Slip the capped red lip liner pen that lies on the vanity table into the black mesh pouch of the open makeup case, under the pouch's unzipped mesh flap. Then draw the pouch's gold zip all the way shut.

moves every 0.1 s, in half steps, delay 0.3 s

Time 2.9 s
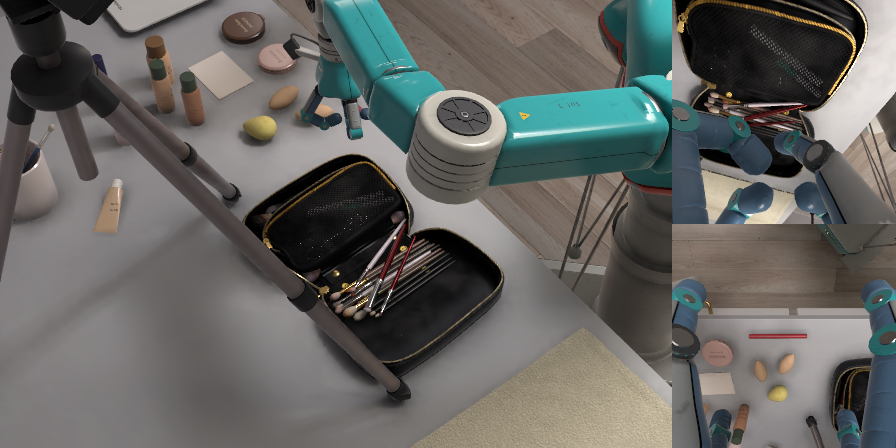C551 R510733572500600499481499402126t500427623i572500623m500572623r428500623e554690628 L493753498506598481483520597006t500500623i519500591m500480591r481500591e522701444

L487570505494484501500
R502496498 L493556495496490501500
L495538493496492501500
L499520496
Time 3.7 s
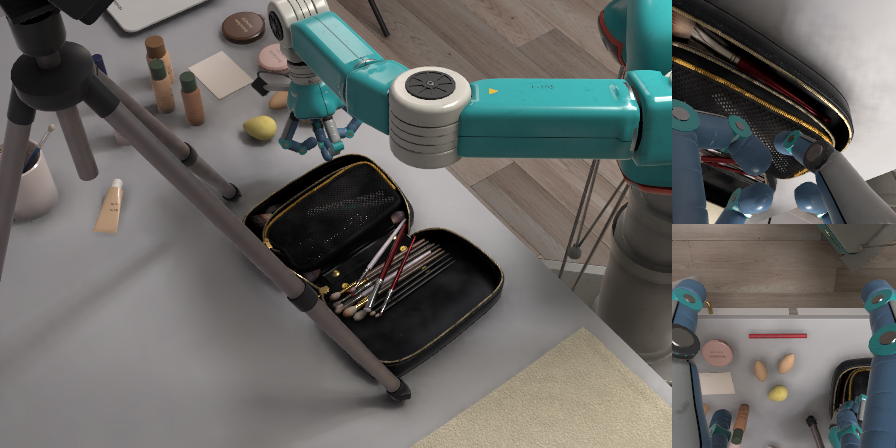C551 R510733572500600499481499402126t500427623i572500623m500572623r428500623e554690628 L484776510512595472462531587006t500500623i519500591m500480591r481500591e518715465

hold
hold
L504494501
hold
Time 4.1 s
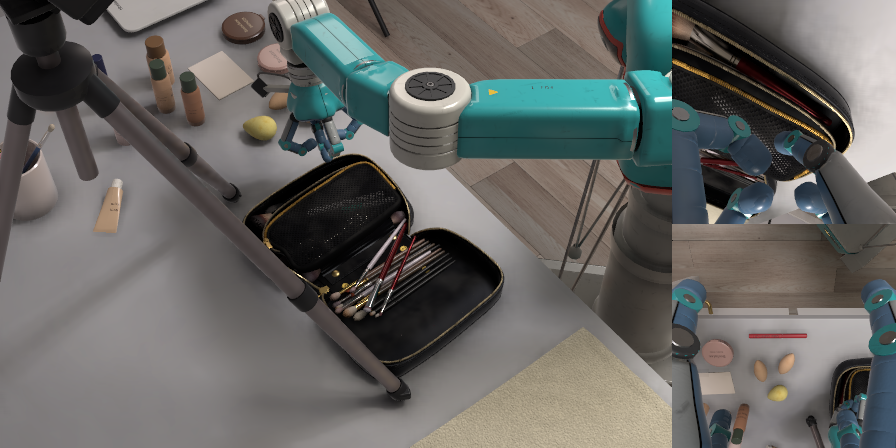C551 R510733572500600499481499402126t500427623i572500623m500572623r428500623e554690628 L484777510512595472462531587006t500500623i519500591m500480591r481500591e518715465

L502494500
hold
hold
L496508501
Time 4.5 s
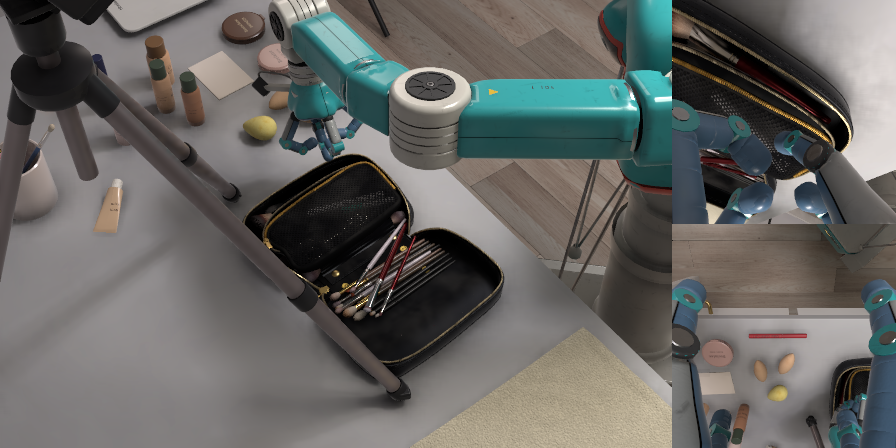C551 R510733572500600499481499402126t500427623i572500623m500572623r428500623e554690628 L484776510512595472462531587006t500500623i519500591m500480591r481500591e518715465

L491518502500498500500
L491524502
L496526499
L503520496
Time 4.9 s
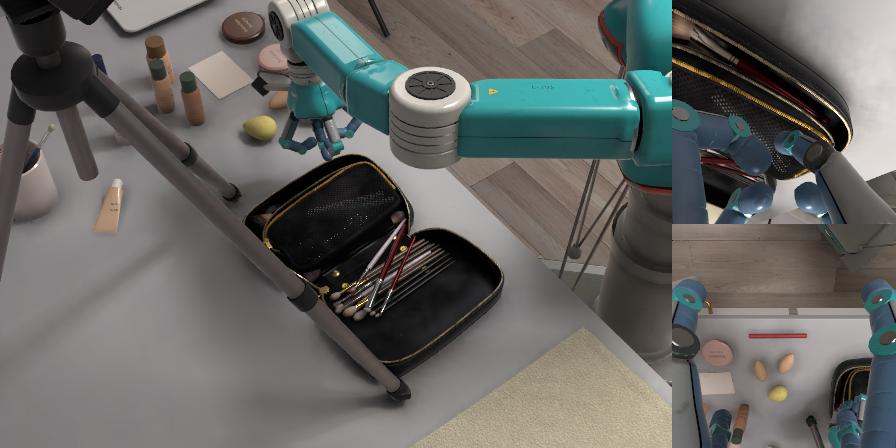C551 R510733572500600499481499402126t500427623i572500623m500572623r428500623e554690628 L483777510512595472462530587006t500500623i519500591m500480591r481500591e518715466

L505512493
L505504495
hold
hold
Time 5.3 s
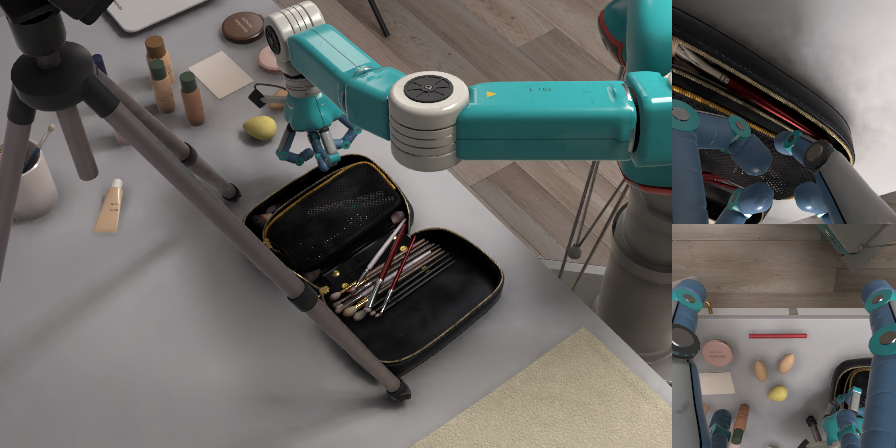C551 R510733572500600499481499402126t500427623i572500623m500572623r428500623e554690628 L482782510513595472461531587006t500500623i519500591m500480591r481500591e518718467

hold
L502498498
L504500499
L505502497
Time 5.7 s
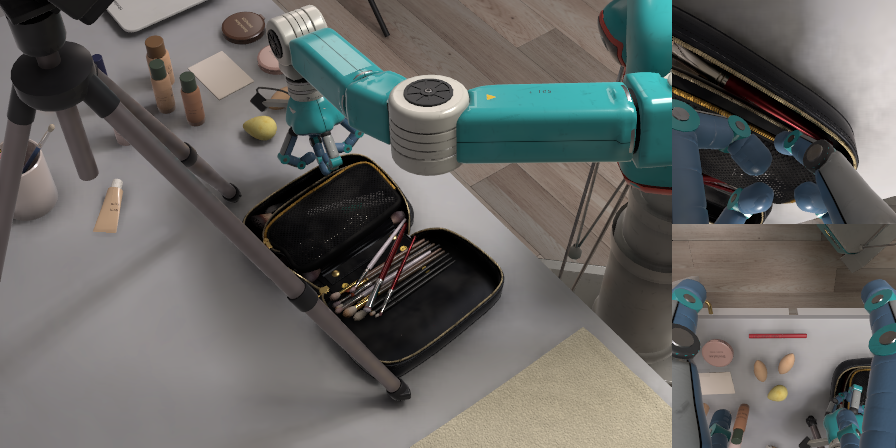C551 R510733572500600499481499402126t500427623i572500623m500572623r428500623e554690628 L483783509512595472461531587006t500500623i519500591m500480591r481500591e518719466

L505502497
L504500499
L504500499
L505502497
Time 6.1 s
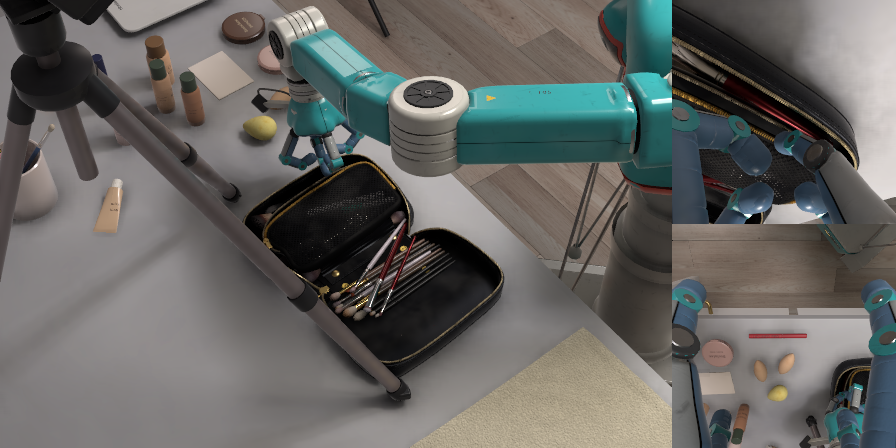C551 R510733572500600499481499402126t500427623i572500623m500572623r428500623e554690628 L483784509512595472461531587006t500500623i519500591m500480591r481500591e518719466

L505502497
L504500499
L504500499
L502496500
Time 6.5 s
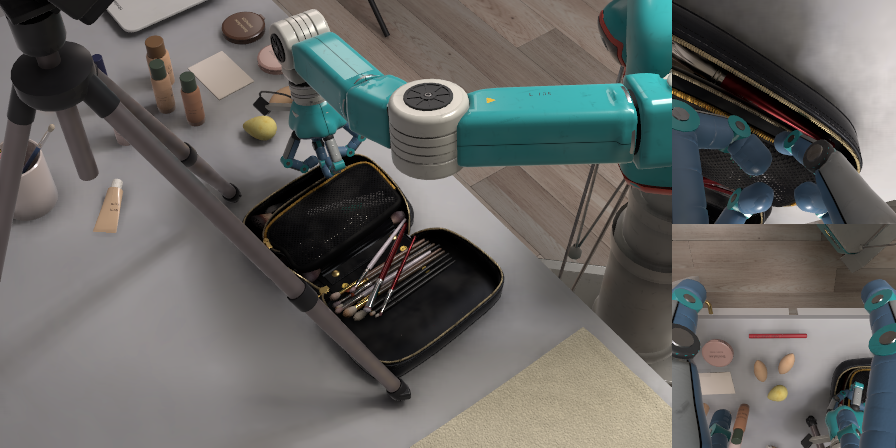C551 R510733572500600499481499402126t500427623i572500623m500572623r428500623e554690628 L484785509512595472461531587006t500500623i519500591m500480591r481500591e518719465

L500496500
hold
hold
hold
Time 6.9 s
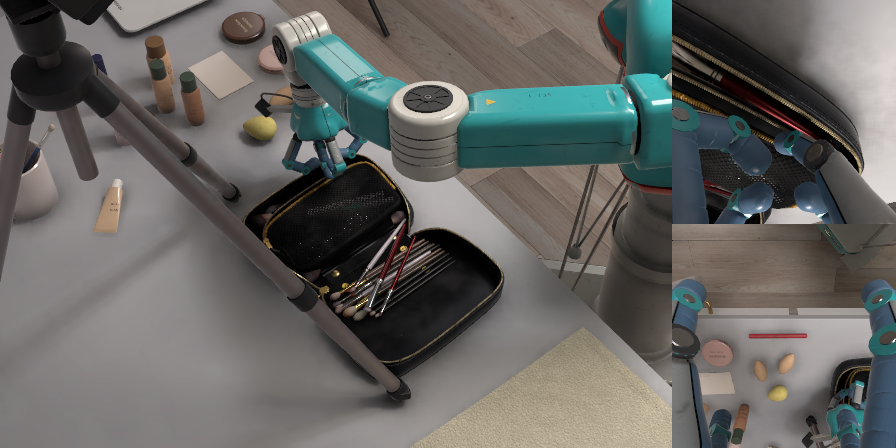C551 R510733572500600499481499402126t500427623i572500623m500572623r428500623e554690628 L484785508512595472461531587006t500500623i519500591m500480591r481500591e518719465

hold
hold
L502496498500498500500
hold
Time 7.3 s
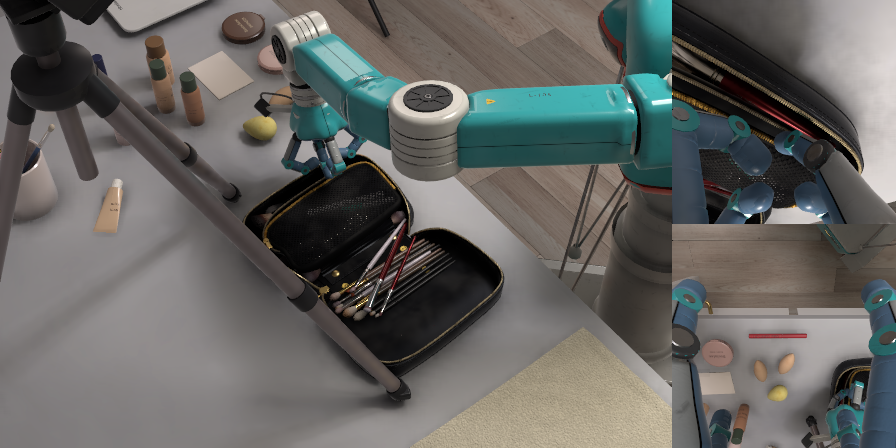C551 R510733572500600499481499402126t500427623i572500623m500572623r428500623e554690628 L484785509512595472461531587006t500500623i519500591m500480591r481500591e518719465

hold
L502496498t500499500
hold
L504496499
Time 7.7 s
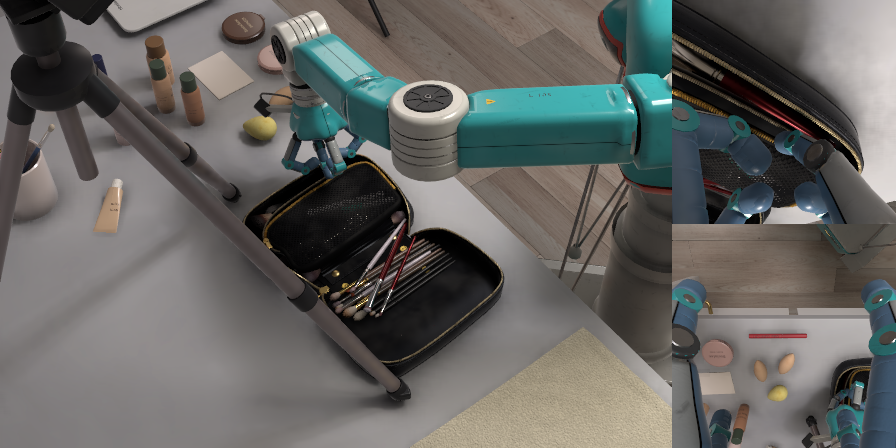C551 R510733572500600499481499402126t500427623i572500623m500572623r428500623e554690628 L484785508513595472461531587006t500500623i519500591m500480591r481500591e518719465

L502498500
hold
hold
hold
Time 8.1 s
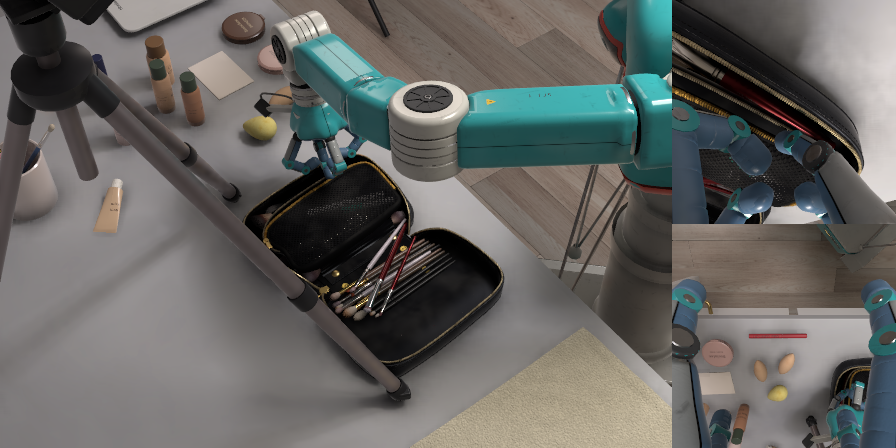C551 R510733572500600499481499402126t500427623i572500623m500572623r428500623e554690628 L484785508513595472461531587007t500501624i519500591m500480591r481500591e518719465

hold
hold
L502496498
L502496498498500500500t500499499
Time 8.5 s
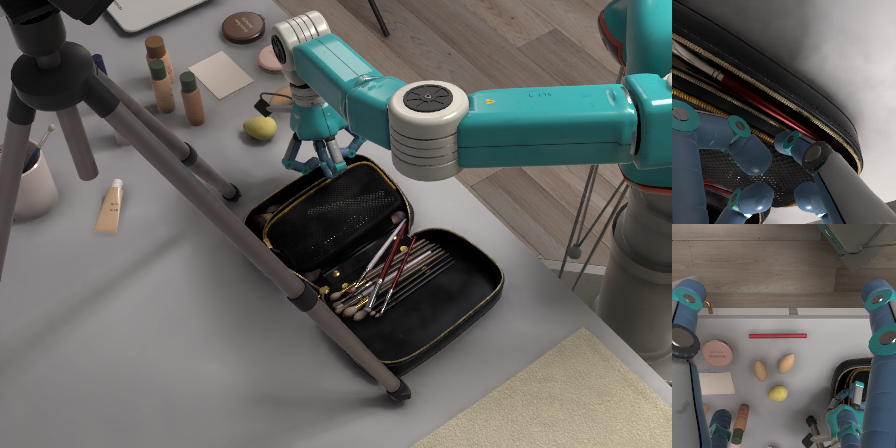C551 R510733572500600499481499402126t500427623i572500623m500572623r428500623e554690628 L484785508513595472461531587006t500500624i519500591m500480591r481500591e518719465

L502496498492500498500
L502496500487500495500
L502494502485502493500
L502492500485502493500
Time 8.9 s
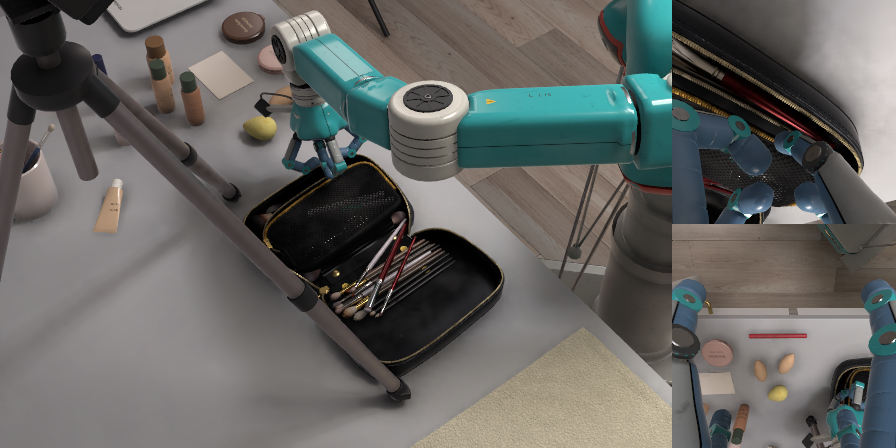C551 R510733572500600499481499402126t500427623i572500623m500572623r428500623e554690628 L484785508513595472461531586006t500500624i519500591m500480591r481500591e518719465

L502488500483500493500
L502484500483500493500
L502482500485500495500
L502480498487500495500t500498499
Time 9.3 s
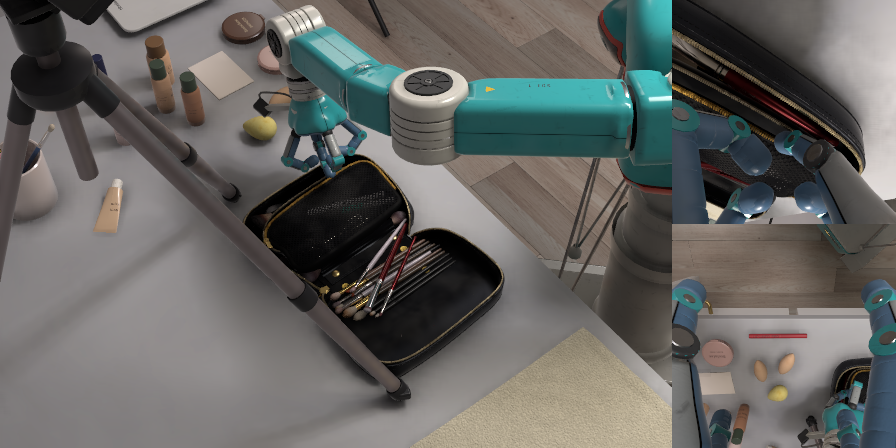C551 R510733572500600499481499402126t500427623i572500623m500572623r428500623e554690628 L484784508517591462463542583006t500500623i519500591m500480591r481500591e518720472

L503478496491500496500e504488521
L505480495e499480506
L505486495t500499500
L503494496
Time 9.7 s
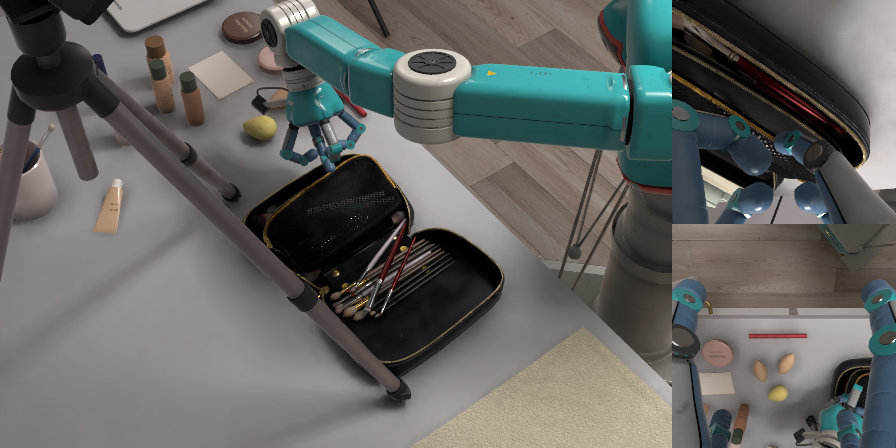C551 R510733572500600499481499402126t500427623i572500623m500572623r428500623e554690628 L484781508522585451465553577006t500500623i519500591m500480591r481500591e520720481

hold
hold
L503490496t500501500
L505480493e498480489
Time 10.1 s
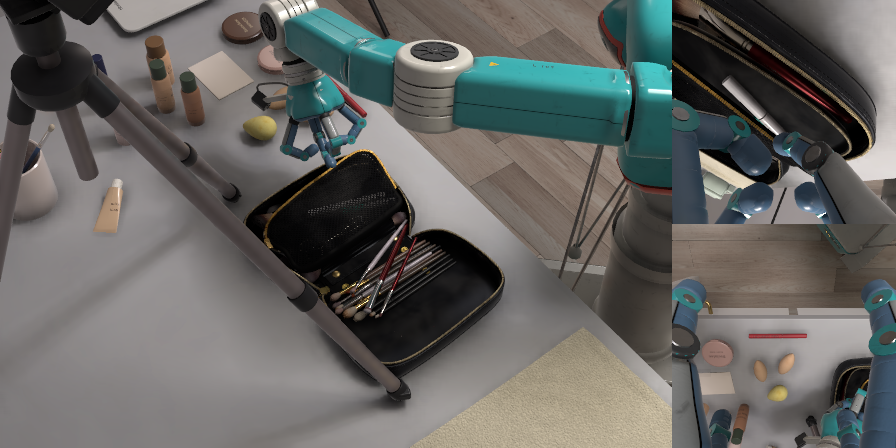C551 R510733572500600499481499402126t500427623i572500623m500572623r428500623e554690628 L485778508522584450465555576005t500499623i519500591m500480591r481500591e520717481

L507474487e497470483
L509472484e498464479
L512474480e499462475
L515476478e502460472
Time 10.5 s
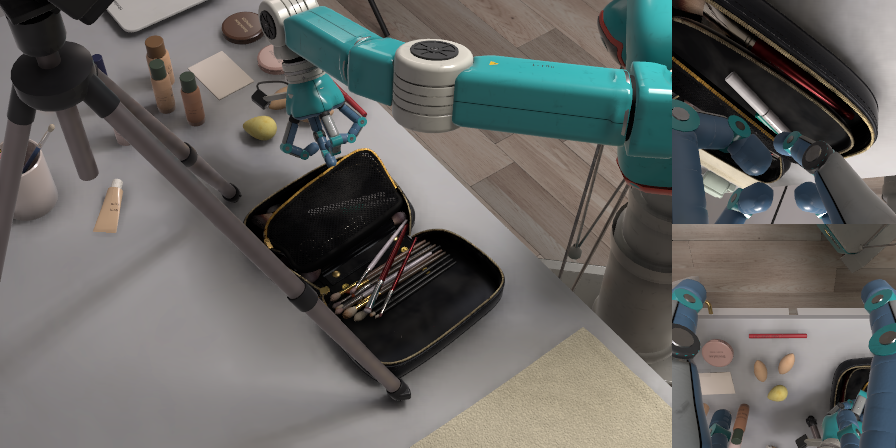C551 R510733572500600499481499402126t500427623i572500623m500572623r428500623e554690628 L485777507522584450465555576006t500500623i519500591m500480591r481500591e519715480

L516480473505500503500e498458459
L516484469511500504500e501460443
L519490465515500507500e502470429
L521496465519500508500t500503502
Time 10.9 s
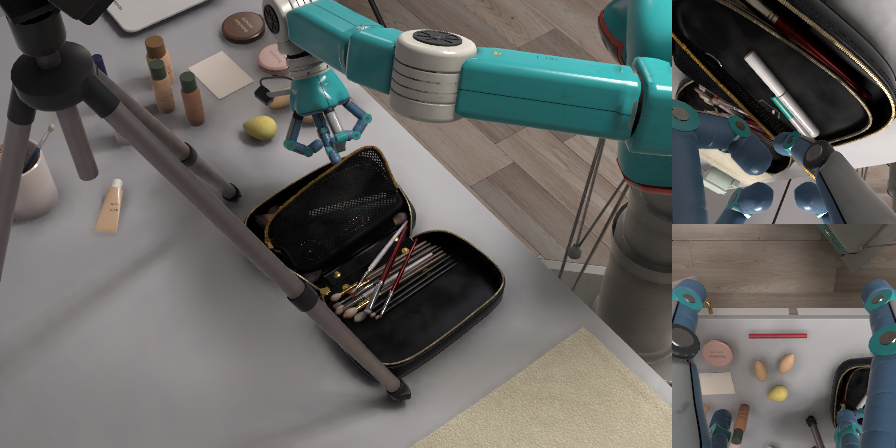C551 R510733572500600499481499402126t500427623i572500623m500572623r428500623e554690628 L487771503522584450465555576005t500499623i519500591m500480591r481500591e519706475

L519494467524500511500
L519496467524500511500
L517498467524500511500
L516496471525500509500e520502418
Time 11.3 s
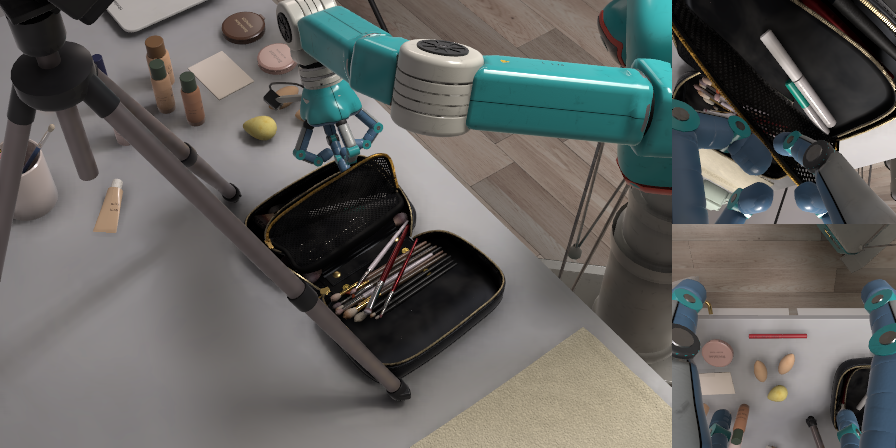C551 R510733572500600499481499402126t500427623i572500623m500572623r428500623e554690628 L491769496517590460463544582006t500500623i519500591m500480591r481500591e520699460

L510478482526500511500e525494427
L501462496526500511500
L491456516526500511500
L484462529526500511500
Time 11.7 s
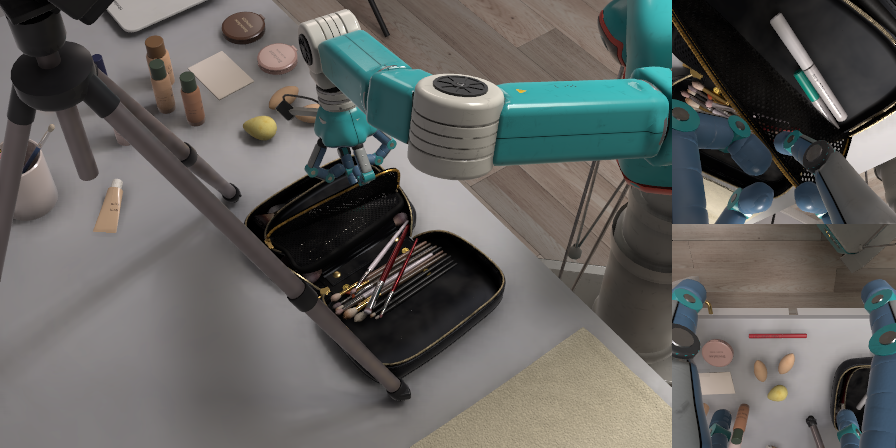C551 R510733572500600499481499402126t500427623i572500623m500572623r428500623e554690628 L494769490510597477460525588006t500500623i519500591m500480591r481500591e524697441

L487476522517500507500
hold
hold
hold
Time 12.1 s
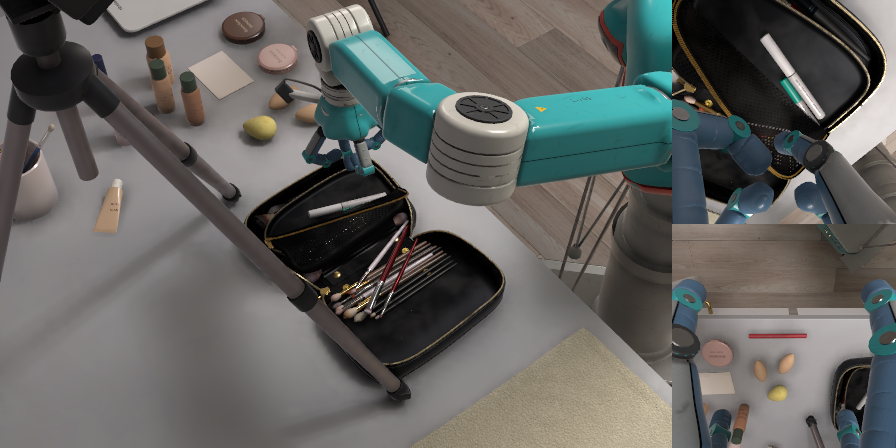C551 R510733572500600499481499402126t500427623i572500623m500572623r428500623e554690628 L492761493500600499459501591006t500500623i519500591m500480591r481500591e528694432

hold
hold
L502500498
hold
hold
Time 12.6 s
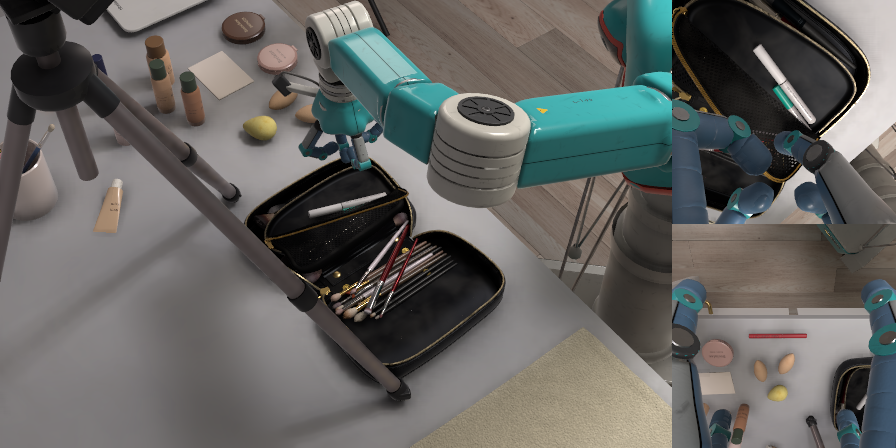C551 R510733572500600499481499402126t500427623i572500623m500572623r428500623e554690628 L491761494500600500459500591006t500500623i519500591m500480591r481500591e528694432

hold
Lt500504502i501500504m500499504r499500504
Lt500521507i508500518m500492518r492500518
Lt500543507i528500531m500472531r472500531
Lt500556500i542500527m500458527r458500527
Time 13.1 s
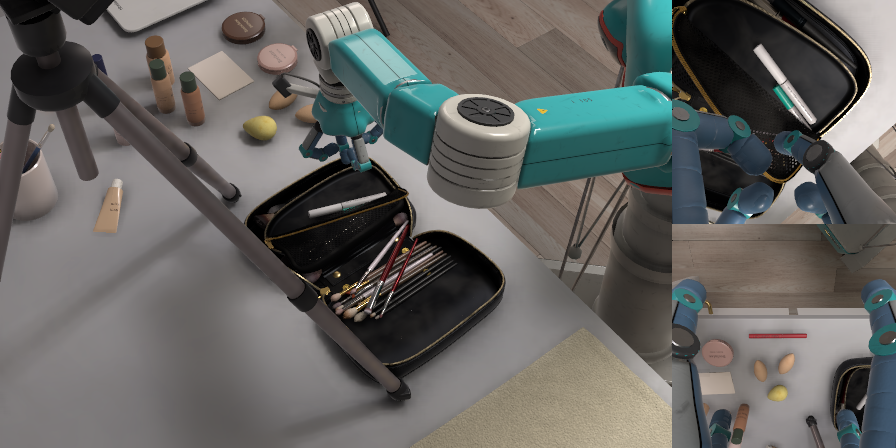C551 R510733572500600499481499402126t500427623i572500623m500572623r428500623e554690628 L492761494500600500459500591006t500500623i519500591m500480591r481500591e528694432

Lt500548494i543500513m500457513r456500513
Lt500530493i528500502m500472502r472500502
Lt500515495r487500498
hold
